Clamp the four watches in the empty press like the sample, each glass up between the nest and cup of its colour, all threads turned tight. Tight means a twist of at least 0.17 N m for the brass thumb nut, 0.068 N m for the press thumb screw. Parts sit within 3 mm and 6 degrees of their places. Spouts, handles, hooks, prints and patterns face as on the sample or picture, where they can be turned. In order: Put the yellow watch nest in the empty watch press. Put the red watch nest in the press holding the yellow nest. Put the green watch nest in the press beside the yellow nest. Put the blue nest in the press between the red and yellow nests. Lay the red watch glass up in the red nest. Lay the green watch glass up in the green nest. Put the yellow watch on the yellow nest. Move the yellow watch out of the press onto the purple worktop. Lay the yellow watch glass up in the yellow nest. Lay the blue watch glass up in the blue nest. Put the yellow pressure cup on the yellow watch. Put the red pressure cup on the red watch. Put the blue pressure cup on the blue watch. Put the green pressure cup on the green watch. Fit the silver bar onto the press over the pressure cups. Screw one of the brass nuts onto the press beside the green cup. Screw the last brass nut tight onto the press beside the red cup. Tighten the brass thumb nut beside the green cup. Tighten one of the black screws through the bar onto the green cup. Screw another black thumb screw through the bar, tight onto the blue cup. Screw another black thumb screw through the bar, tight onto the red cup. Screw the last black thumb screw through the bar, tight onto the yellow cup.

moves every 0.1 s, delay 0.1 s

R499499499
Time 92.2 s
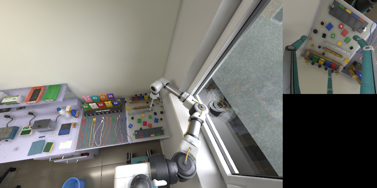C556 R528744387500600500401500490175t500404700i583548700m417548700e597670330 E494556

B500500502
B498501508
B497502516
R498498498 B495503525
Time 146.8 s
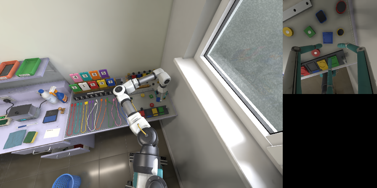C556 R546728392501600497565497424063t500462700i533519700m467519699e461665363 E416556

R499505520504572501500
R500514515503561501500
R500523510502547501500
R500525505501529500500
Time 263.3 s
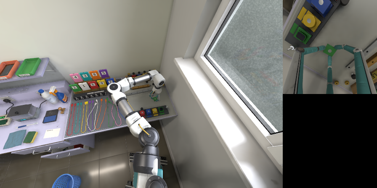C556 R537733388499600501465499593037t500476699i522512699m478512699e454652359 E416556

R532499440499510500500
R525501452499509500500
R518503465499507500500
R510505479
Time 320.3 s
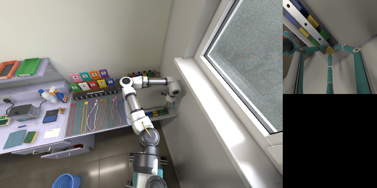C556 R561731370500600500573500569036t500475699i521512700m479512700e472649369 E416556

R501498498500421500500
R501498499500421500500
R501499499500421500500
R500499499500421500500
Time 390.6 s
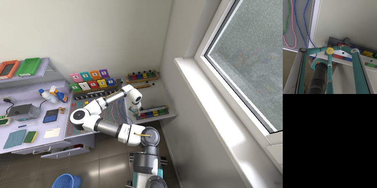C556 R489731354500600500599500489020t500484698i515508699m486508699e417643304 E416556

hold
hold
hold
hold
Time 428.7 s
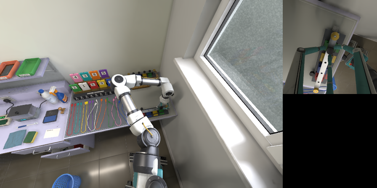C556 R548731367500600500521500402034t500477699i520511699m480511700e461635362 E416556

R501499499500421500500
R501499499500421500500
R501499499500421500500
R501499499500421500500
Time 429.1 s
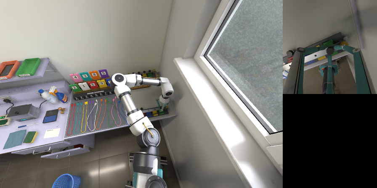C556 R547731367500600500587500451034t500477699i520512699m480511700e462632362 E416556

R501499498500421500500e505488499
R501499498500421500500
R501499498500421500500
R501498499500421500500
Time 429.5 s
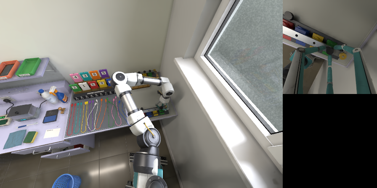C556 R548730367500600500594500533034t500477699i520512699m480511700e464628361 E416556

R501498499500421500500
R501499499500421500500
R501499499500421500500
R501499499500421500500
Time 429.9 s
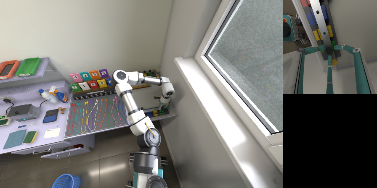C556 R548730367500600500538500593034t500477699i520512699m480511700e466624361 E416556

R500499499500421500500
R501499499500421500500
R501499499500421500500
R501499499500422500500
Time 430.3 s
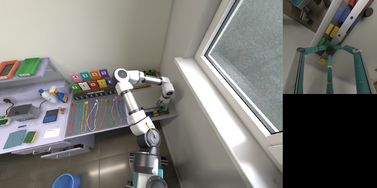C556 R548730367500600500455500589034t500477699i520512699m480511700e468620360 E416556

R501499499500423499500t500503500i498499500m503499500e508483497
R500499499500433500500t500505500i496498500m505498500
R501499498500446500500
R501499498500466500500t500505500i496498500m504497500
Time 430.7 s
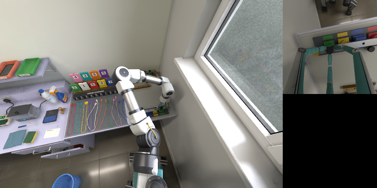C556 R548731367500600500406500535026t500481699i517510699m484510700e470615359 E416556

R501499499500485500500t500505500i496498500m504497500
R500499499500506500500t500501500i496497500m501500500
R501499499500524500500t500504498i496497498m505498498
R501499499500544500500t500508497i491495496m510495496
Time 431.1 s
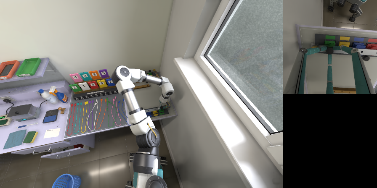C556 R548731367500600500405500530024t500482700i516509700m485509700e470615359 E416556

R501499499500561500500t500509497i490495496m510494496
R501499499500571500500
R500499499500576500500m509494497
R501499499500578500500t500509497i489495496m510493496
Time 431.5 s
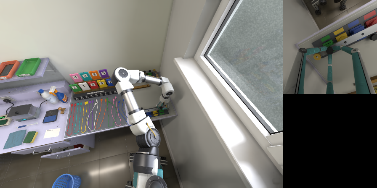C556 R548731367500600500446500584022t500483699i515509699m486509699e467620360 E416556

R500499499501579500500t500510497i488494496m512492496
R501499499501579500500t500511496i486493495m513491495
R500499499501579500500t500511497
R501499499500579500500e498513503
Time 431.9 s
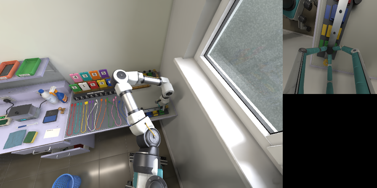C556 R548731367500600500527500596021t500483699i515509699m485508699e465625361 E416556

R501499499500579501500i487493495
R501499499500579501500
R501499499501579500500
R500499499500579500500
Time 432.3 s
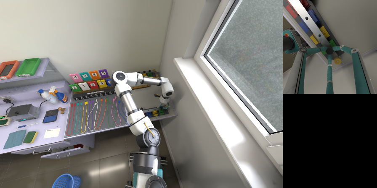C556 R547731367500600500590500544021t500483699i514509699m485508699e464629362 E416556

R500499499500579500500
R501499499500579500500
R501499499501579500500
R501499499501579500500
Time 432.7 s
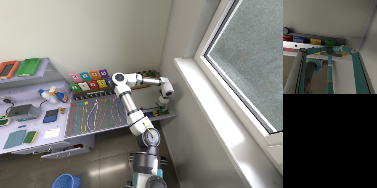C556 R547731367500600500592500461021t500483699i515509699m485508699e462632362 E416556

R501499499501579500500
R501499499500579500500
R501499499500579500500
R501499499500579500500i488491496m514491495e498506501
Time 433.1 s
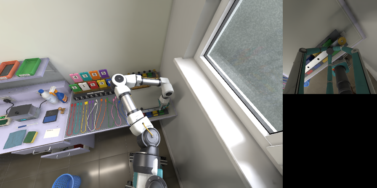C556 R547731367500600500532500405021t500483699i515509699m485508699e461635362 E416556

R501499499500579500500
R501499499501579500500
R501499499501577500500
R501499499501567500500i486492495
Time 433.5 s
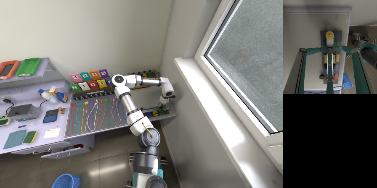C556 R548731367500600500450500413021t500483699i515509699m486509699e461637362 E416556

R501499499500554501500
R501499499500535501500
hold
hold
